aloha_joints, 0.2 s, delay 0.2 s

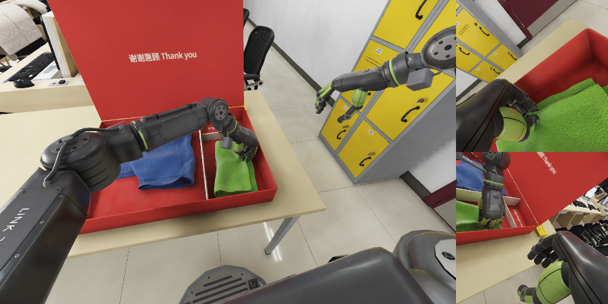R joints 67 95 -50 106 112 -66 -22, 407 -412 223, 7 6 -100, 82 56 9, 44, tips 14 18 124, 21 77 125, 4 77 125, -13 77 122, -27 79 109. L joints 83 -5 -93 62 103 -56 -34, 458 -183 43, 0 7 -100, 9 99 7, 0, tips 16 -48 121, 22 -56 125, 3 -55 124, -13 -50 122, -27 -52 109. Torso joints 335. Base. Head -16 49. Camera 97 -25 521, 63 -18 -75, -28 -96 0
[1.447, -0.092, -1.619, 1.079, 1.798, -0.982, -0.594, 0.00, 0.016, -0.048, 0.121, 0.022, -0.056, 0.125, 0.003, -0.055, 0.124, -0.013, -0.050, 0.122, -0.027, -0.052, 0.109, 1.172, 1.652, -0.881, 1.857, 1.958, -1.154, -0.386, 0.46, 0.014, 0.018, 0.124, 0.021, 0.077, 0.125, 0.004, 0.077, 0.125, -0.013, 0.077, 0.122, -0.027, 0.079, 0.109, 0.335, 0.000, 0.000, 0.000, -0.279, 0.849]

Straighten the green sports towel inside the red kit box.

[1.441, -0.105, -1.614, 1.076, 1.795, -0.973, -0.590, 0.00, 0.020, -0.073, 0.106, 0.020, -0.035, 0.116, 0.004, -0.047, 0.120, -0.013, -0.050, 0.122, -0.027, -0.052, 0.109, 1.172, 1.651, -0.881, 1.858, 1.958, -1.155, -0.386, 0.46, 0.015, 0.017, 0.124, 0.021, 0.077, 0.125, 0.004, 0.076, 0.125, -0.012, 0.077, 0.122, -0.027, 0.079, 0.109, 0.335, 0.000, 0.000, 0.000, -0.278, 0.849]
